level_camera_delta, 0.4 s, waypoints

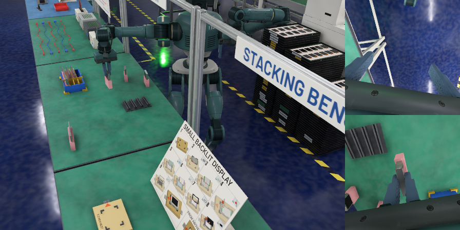R -348 767 1571, 0 100 0, -90 0 -44, 11. L 303 648 1533, 0 100 0, 100 0 3, 110. Base. Camera 960, 0 55 83, 100 0 0

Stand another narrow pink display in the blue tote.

R376500578500503500497 L500500500 B500500500
